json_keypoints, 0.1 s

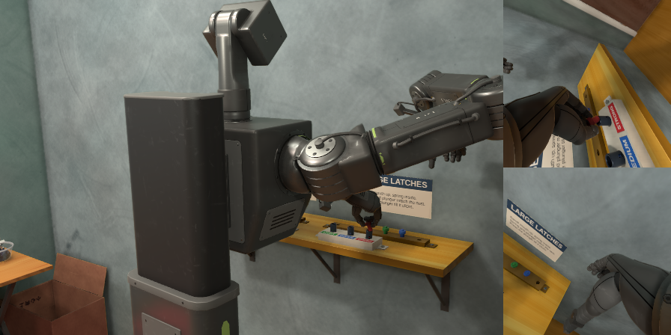R 534 -216 238, 0 0 -100, 100 0 0, 81, tips 13 -10 103, 18 89 104, 3 90 105, -11 90 102, -24 88 86. L 491 -46 61, 49 20 -85, -39 92 -1, 3, tips 13 -26 104, 14 -50 106, 4 -33 90, -8 -33 52, -17 -33 47. Camera -734 -759 504, 72 66 -20, 67 -74 -3
{"right": {"points": [533.8, -215.8, 358.0, 483.3, -215.7, 238.1, 583.9, -215.7, 237.9], "thumb": [12.5, -10.3, 103.3], "index": [17.8, 89.0, 104.3], "middle": [3.3, 89.6, 105.3], "ring": [-10.6, 89.9, 102.2], "little": [-23.7, 87.8, 85.8]}, "left": {"points": [432.6, -69.6, 162.8, 486.7, -35.4, 60.6, 495.8, -56.6, 61.0], "thumb": [13.3, -25.6, 103.9], "index": [13.7, -49.9, 105.6], "middle": [4.1, -32.6, 89.8], "ring": [-8.5, -33.5, 51.6], "little": [-17.4, -32.7, 46.7]}}

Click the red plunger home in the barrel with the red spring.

{"right": {"points": [534.5, -215.9, 357.7, 483.9, -215.9, 237.8, 584.5, -215.9, 237.6]}, "left": {"points": [433.6, -68.8, 155.8, 487.9, -35.8, 53.5, 495.8, -54.2, 53.7], "thumb": [13.3, -36.0, 101.0], "index": [15.1, -41.1, 102.4], "middle": [4.2, -38.7, 95.2], "ring": [-8.6, -33.6, 51.2], "little": [-17.3, -32.6, 47.6]}}
